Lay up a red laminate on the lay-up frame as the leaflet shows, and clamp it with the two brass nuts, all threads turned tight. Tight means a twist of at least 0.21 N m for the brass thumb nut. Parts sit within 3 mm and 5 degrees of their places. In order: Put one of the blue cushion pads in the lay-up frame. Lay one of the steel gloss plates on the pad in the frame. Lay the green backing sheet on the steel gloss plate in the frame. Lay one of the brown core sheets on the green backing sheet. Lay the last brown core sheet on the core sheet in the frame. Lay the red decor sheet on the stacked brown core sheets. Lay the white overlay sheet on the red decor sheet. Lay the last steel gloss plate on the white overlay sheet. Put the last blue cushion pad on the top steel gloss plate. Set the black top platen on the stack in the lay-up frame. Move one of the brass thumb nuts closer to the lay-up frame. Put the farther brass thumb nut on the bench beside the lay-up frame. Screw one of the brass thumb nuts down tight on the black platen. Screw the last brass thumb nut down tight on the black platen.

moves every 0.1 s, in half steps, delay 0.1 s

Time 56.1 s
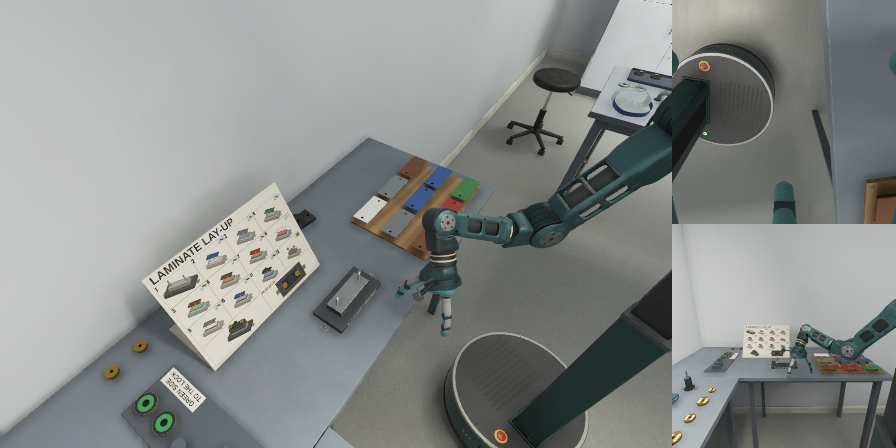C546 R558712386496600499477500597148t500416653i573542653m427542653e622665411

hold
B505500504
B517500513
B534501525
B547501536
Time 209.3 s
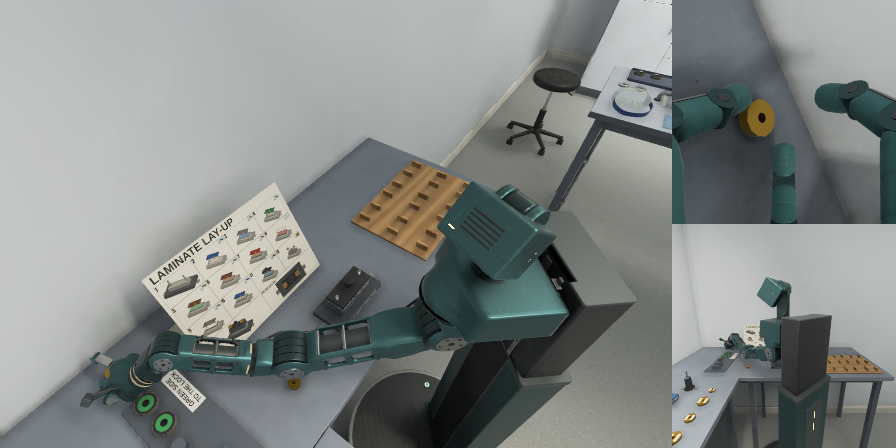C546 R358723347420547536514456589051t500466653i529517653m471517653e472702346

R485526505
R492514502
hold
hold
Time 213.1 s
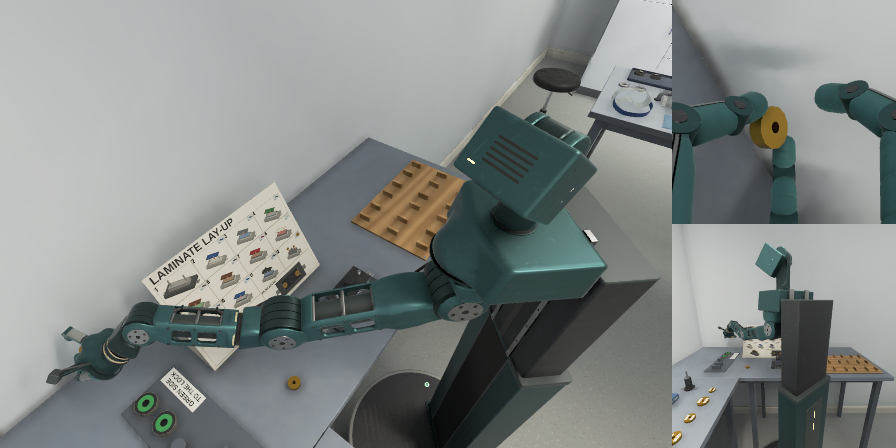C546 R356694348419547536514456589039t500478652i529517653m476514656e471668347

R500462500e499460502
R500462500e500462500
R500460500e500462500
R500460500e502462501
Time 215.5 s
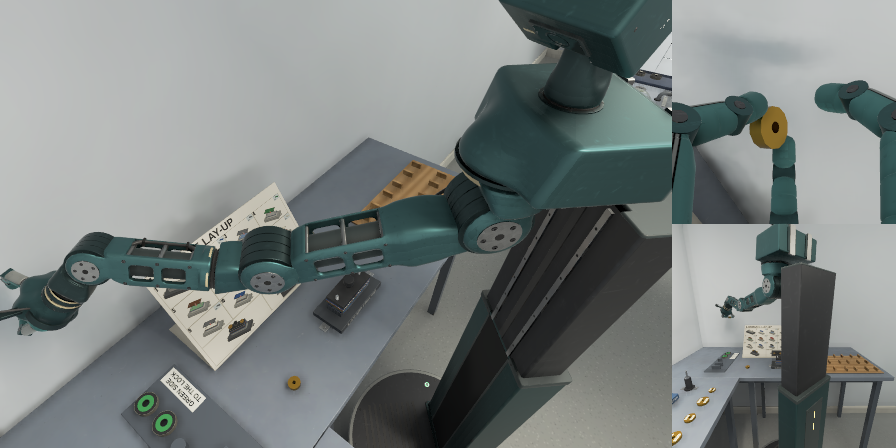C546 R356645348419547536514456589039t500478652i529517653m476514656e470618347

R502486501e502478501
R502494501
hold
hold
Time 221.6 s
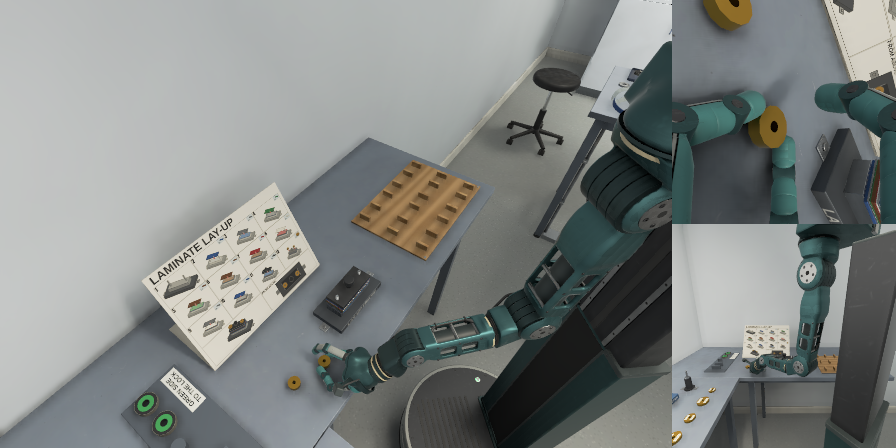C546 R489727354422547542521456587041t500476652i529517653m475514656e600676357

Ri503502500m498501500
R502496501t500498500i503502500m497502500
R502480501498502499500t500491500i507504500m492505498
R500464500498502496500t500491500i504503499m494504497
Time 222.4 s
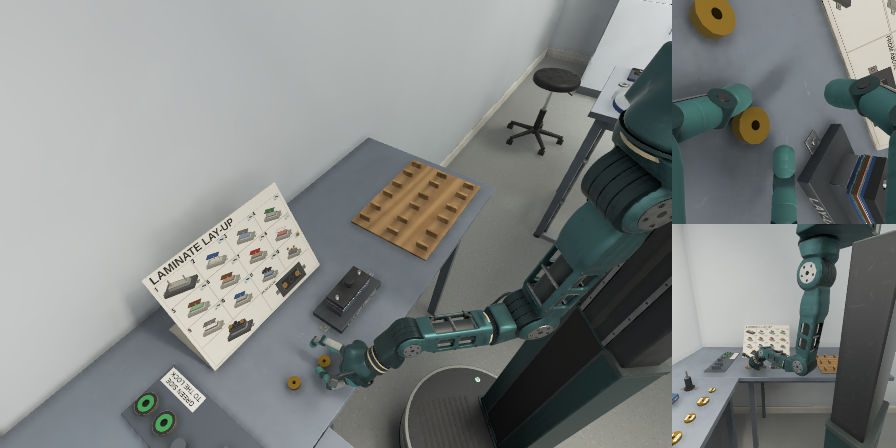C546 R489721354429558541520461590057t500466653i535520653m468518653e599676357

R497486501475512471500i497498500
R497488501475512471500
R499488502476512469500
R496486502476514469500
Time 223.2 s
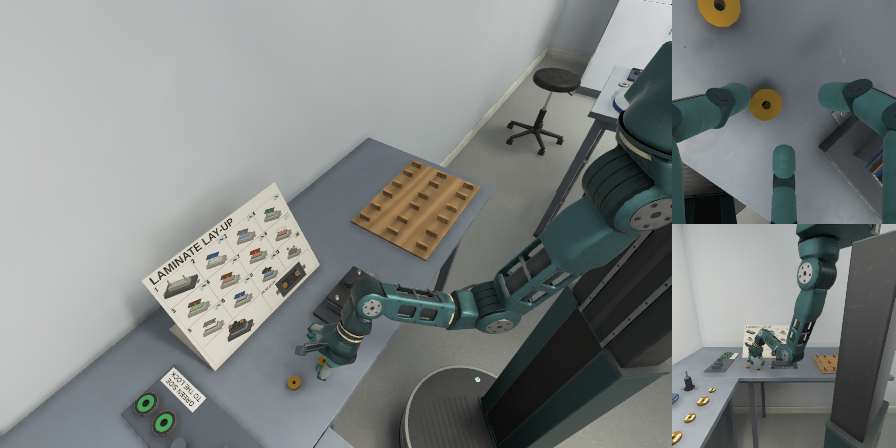C546 R489717355468592523526485595054t500465653i531518653m469518653e579671358

R498502503475512471500
R496506502477512472500
R496510502479512473500
R497512501479512476500
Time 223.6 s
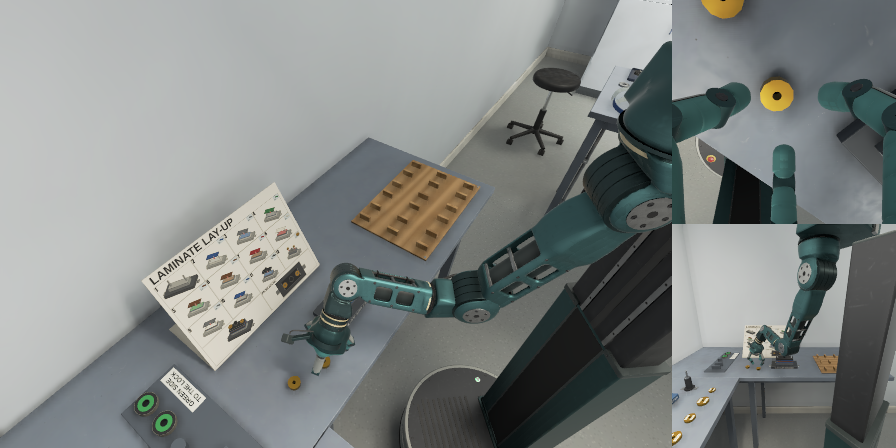C546 R489718355489599509532495594054t500465653i531518653m469518653e568666361

R499518502484508483500
R499522502492504490500
R500518500
hold
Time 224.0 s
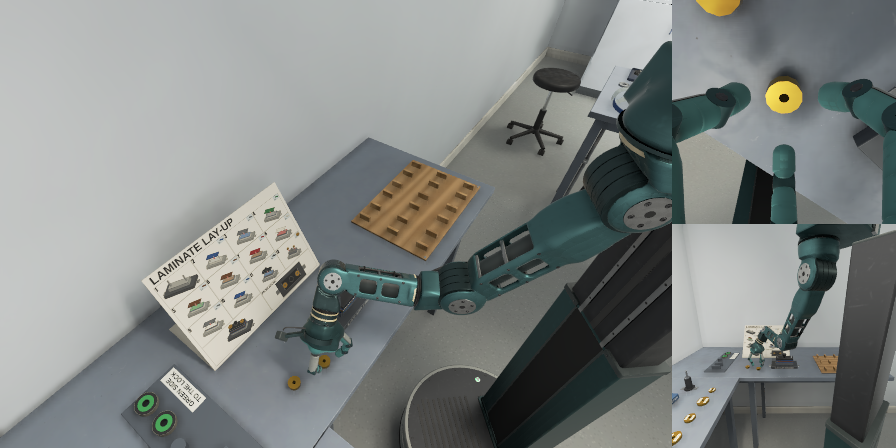C546 R489722355500600500537500593054t500465653i531518653m469518653e561662363

hold
hold
R499516502t500503500i497499500m502499500
R497530501t500505500i496497500m504497500
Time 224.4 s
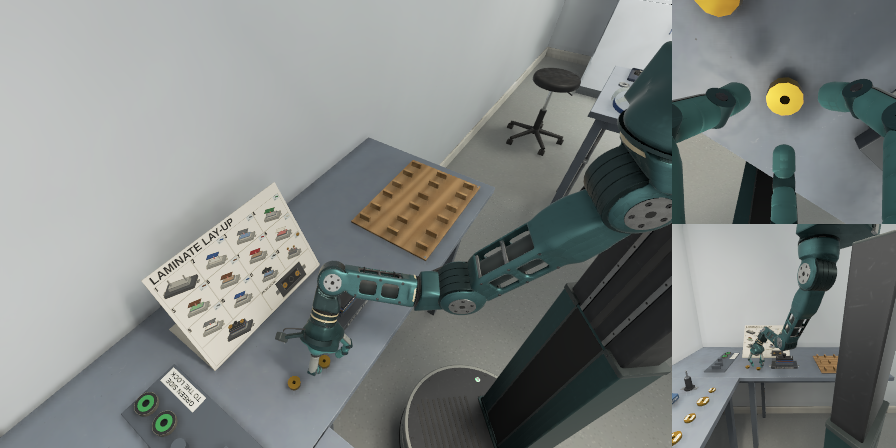C546 R489722355500600500537500593054t500465653i531518653m469518653e561662363

R497536501t500505500
R498532499t500505500i496497500m504497500
R500520500t500505500i496497500m504497500
Rt500505500i496497500m504497500
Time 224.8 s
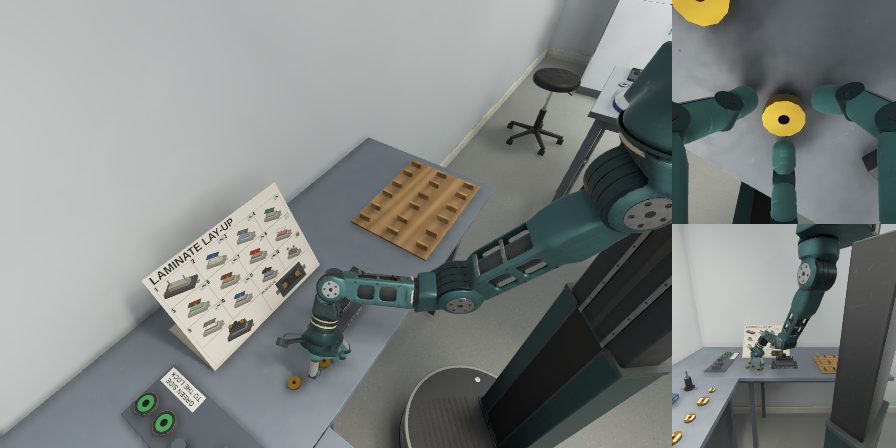C546 R489729355500600500537500593043t500471653i526515653m474515652e560662364

R500500500t500505500i496497500m504497500
Rt500505500i496497500m504497500
Rt500505500i496497500m504497500
Rt500505500i496497500m504497500
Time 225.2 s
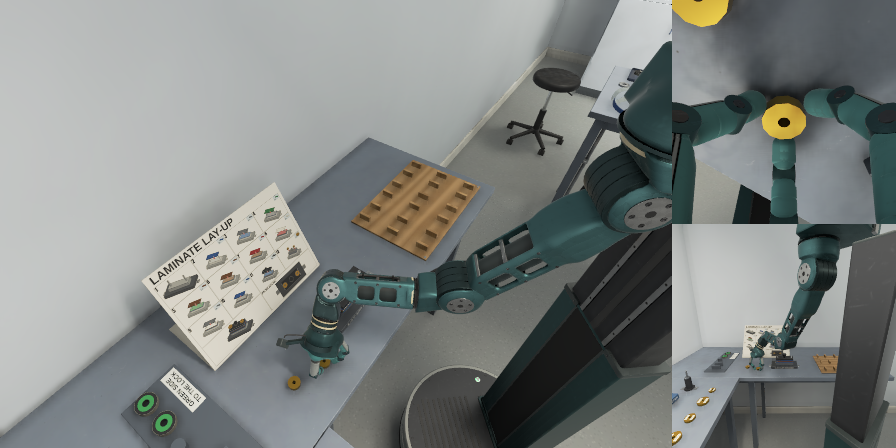C546 R489730355500600500537500593031t500477653i521512653m479512653e560662364

Rt500501500i495497500m502499500
Rt500501499i499499499
Rt500506497i493496496m508496496
Rt500511496i489494494m513493494
Ri488493495
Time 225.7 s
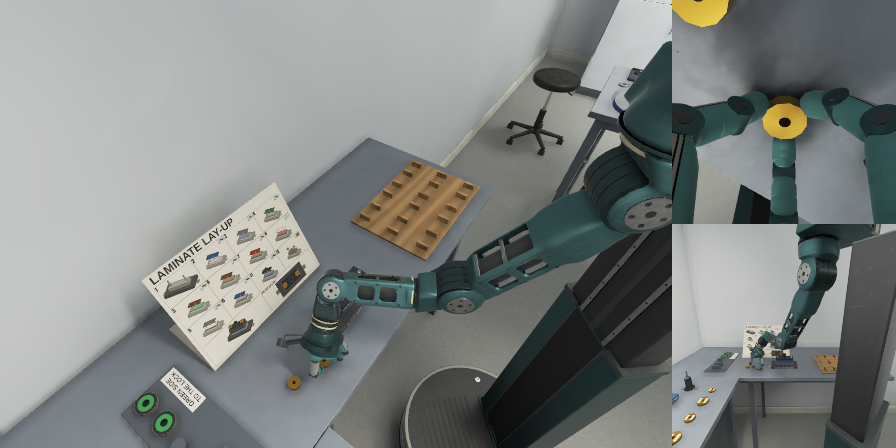C546 R489730355500600500537500593027t500479652i519511652m480512653e560662364

hold
Rt500509496
Ri488493494
R500496500
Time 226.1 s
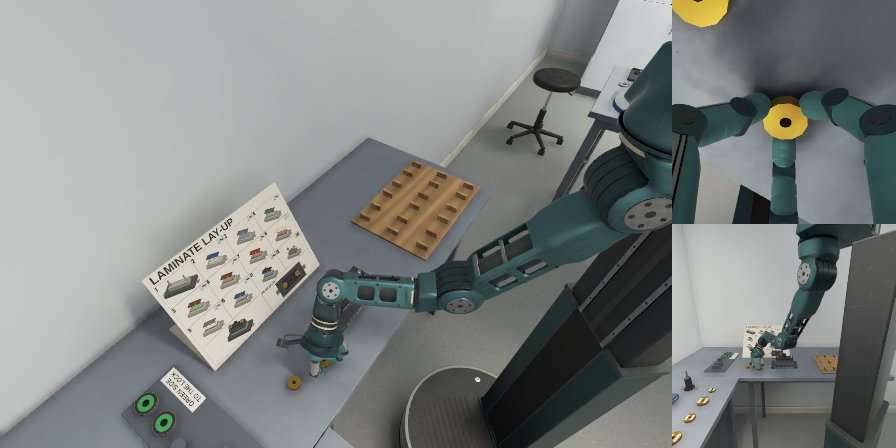C546 R489730355500600500537500593025t500480652i518511652m481511652e560662364

R501480503
R502460508500500504500
R510438527501498514500
R519426546500496523500t500510496m512493494
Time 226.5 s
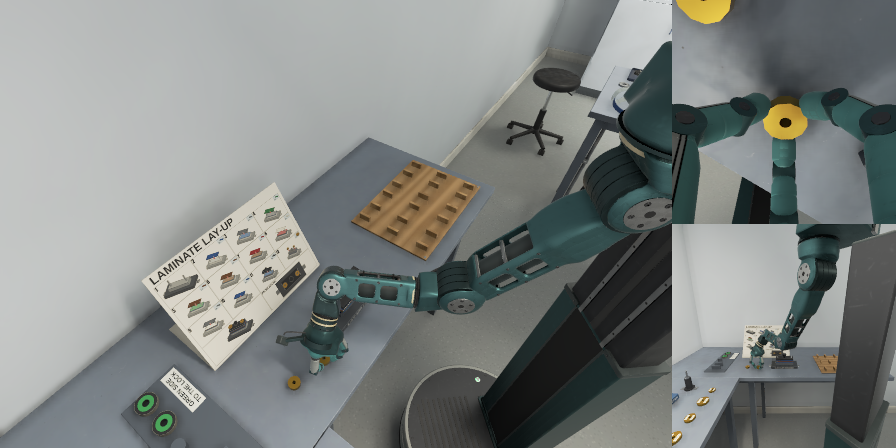C546 R488726356499600500537500593025t500480652i518511652m481511652e561662364

R526424569502496527500t500511495i486492493m514492493
R531432584504496524500t500512494i485491492m516491492
R530440590506496506500t500513494i484491491
R526446593503496488500
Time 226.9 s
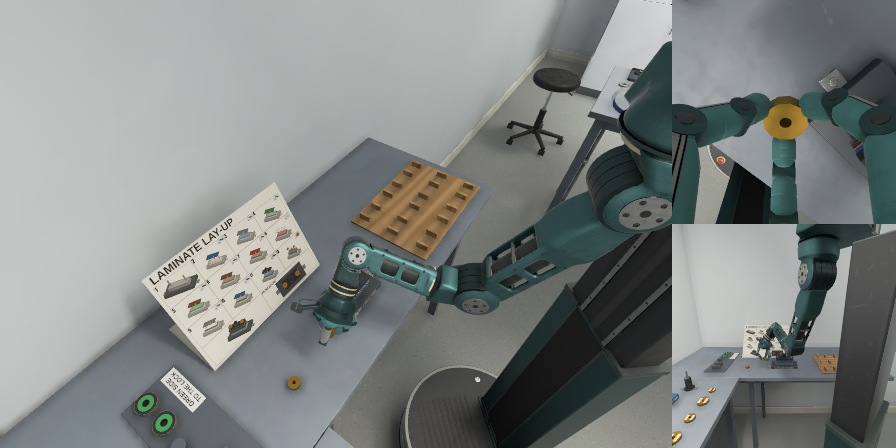C546 R493711369481598501534505594025t500480652i518511652m481511652e572668367

R520452594501496475500
R521464590497496470500
R516490563496496476500
R511512537497498486500
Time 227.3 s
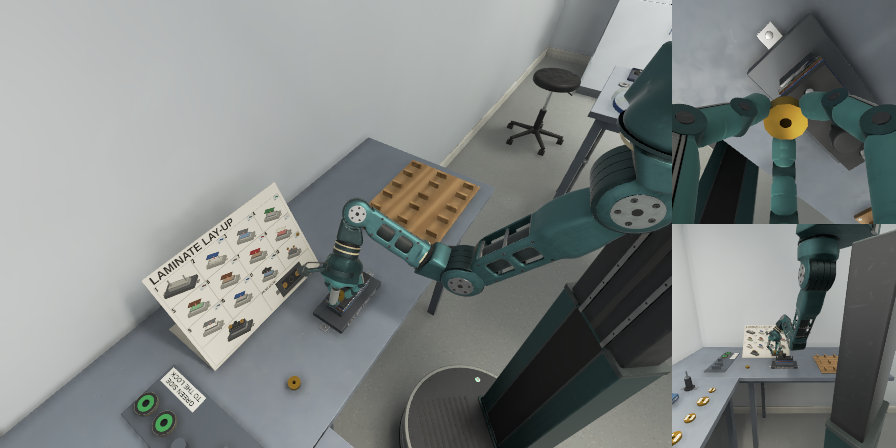C546 R498701388494600501531501595025t500481652i518511652m481511652e565662377

R508516514
R502506504
hold
hold
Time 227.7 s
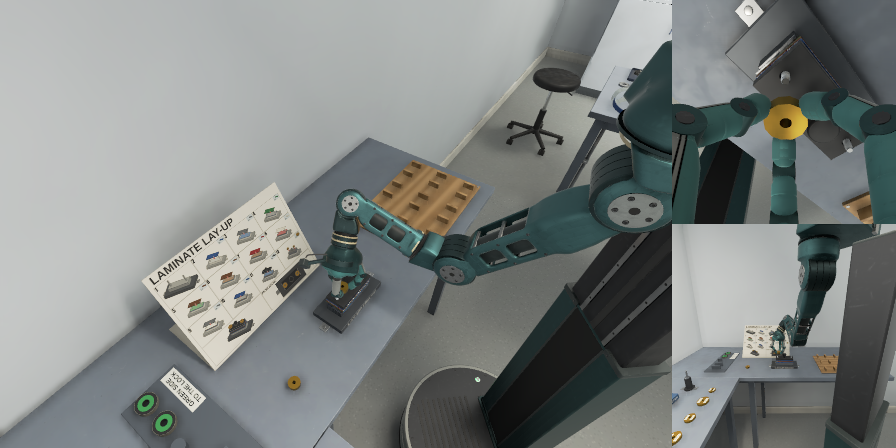C546 R500703393500600499530500595025t500481652i518511652m481511652e563660380

hold
hold
hold
R500498500
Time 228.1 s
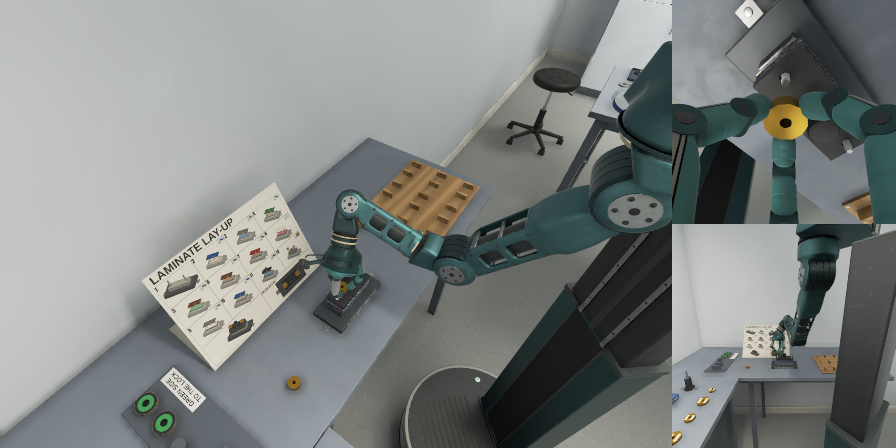C546 R500703393500600500530500595025t500481652i518511652m481511652e563660380

hold
hold
R499500502
hold
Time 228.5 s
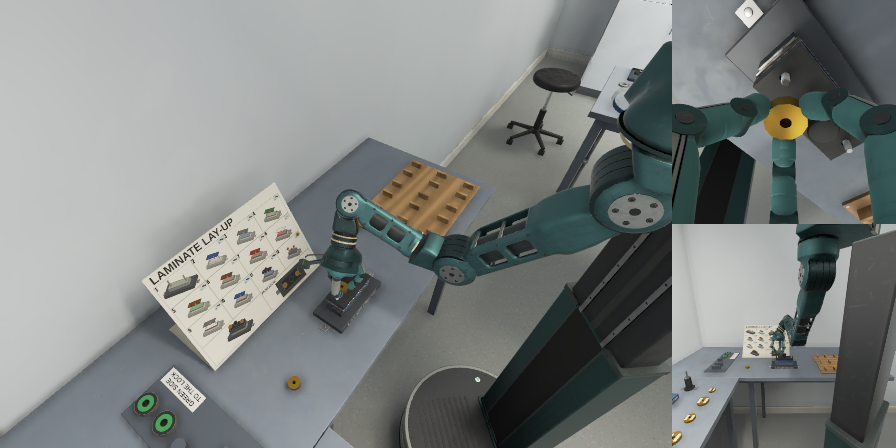C546 R500703393500600500530500595025t500481652i518511652m481511652e563660380

R496504500
R486510496
R483516494
R486520496
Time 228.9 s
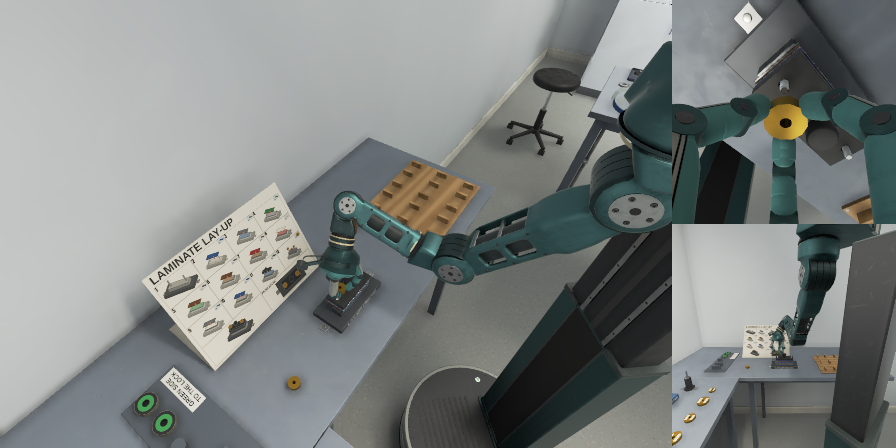C546 R498704392500600500530500595025t500481652i518511652m481511652e562660381

R492520498
R497514501
R500510500
R500510500
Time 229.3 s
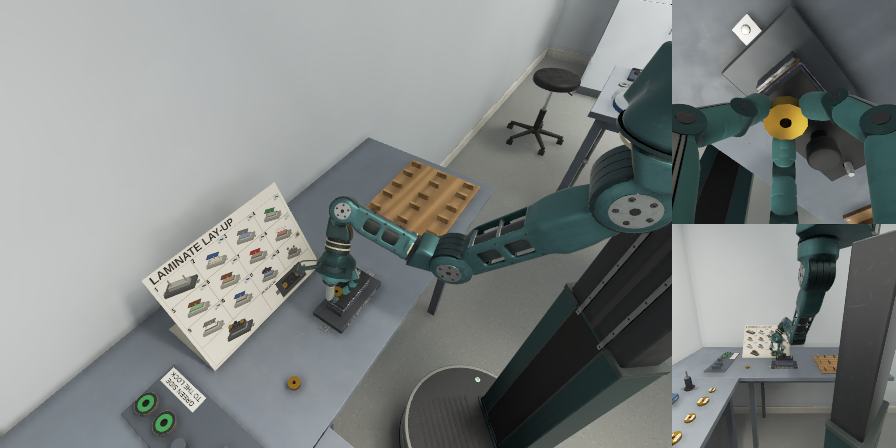C546 R497708392500600500531500595025t500481652i518511652m481511652e561659380

R501510498
R500510500
R500510500
R500506500
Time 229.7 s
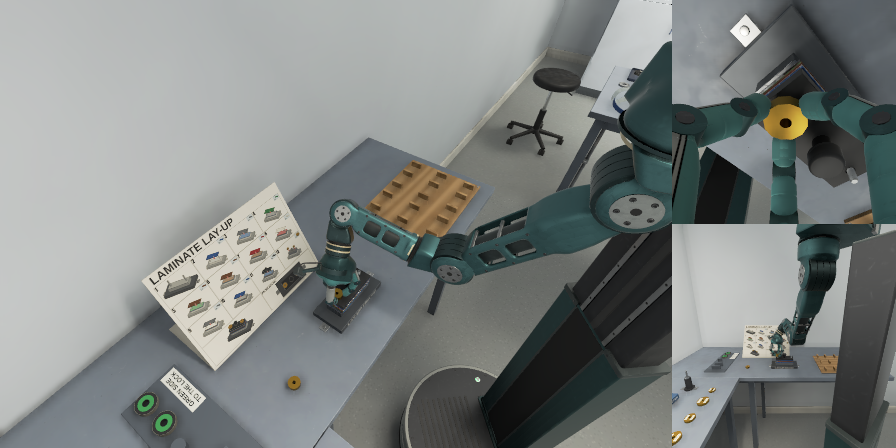C546 R497710392500600500530500595025t500481652i518511652m481511652e561659380

R500504500500510500500
R499502502502526501500
R499502502500540500500
R499500502500546500500
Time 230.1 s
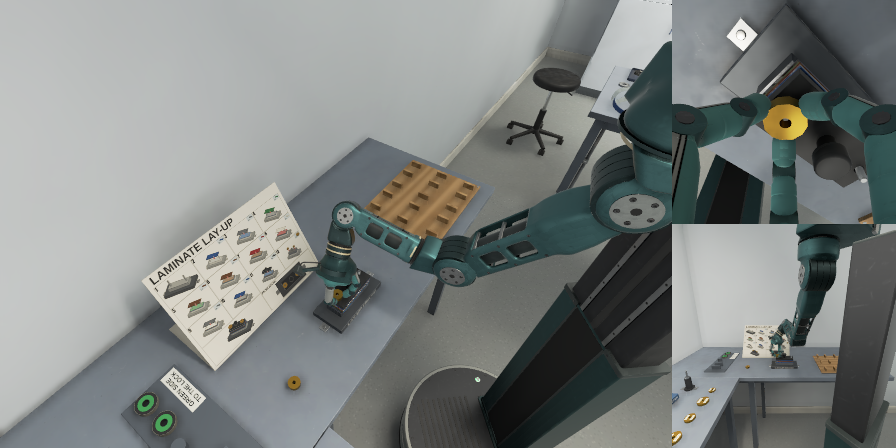C546 R497711392500600500541500591025t500481652i518510652m481511652e562660380

R499500502500538500500
hold
hold
hold
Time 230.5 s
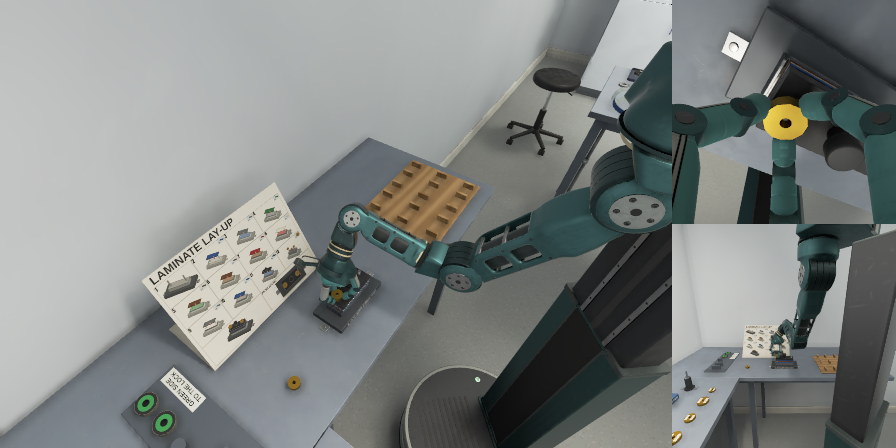C546 R497711392500600500559500580025t500481652i518510652m481511652e566663378

R500502500t500506497i492495496m508495496
R499502502500502500500t500501500i499500500m501500500
R501504503t500499500i501500500m499500500
R499508506500500500500t500499500i501501500m499501500
R482508517t500498500i502501500m498501500
R467504524t500498500i502501500m498501500
